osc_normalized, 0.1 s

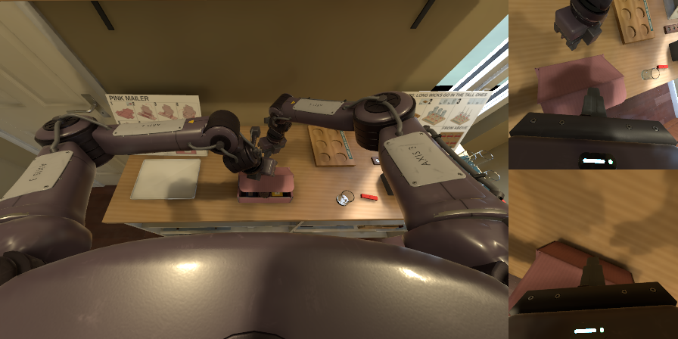R 563 -56 102, -9 19 -98, 41 -89 -21, 0. L 416 -41 244, 32 -36 -88, -35 -91 24, 0. Base. Head 0 60. Camera 124 1 762, 49 0 -87, 0 -100 0

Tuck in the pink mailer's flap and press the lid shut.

[0.000, 0.000, 0.000, 0.000, 0.000, 0.000, 1.00, 0.000, 0.000, 0.000, 0.000, 0.000, 0.000, 1.00, 0.000, 0.000, 0.000, 0.000, 0.000]
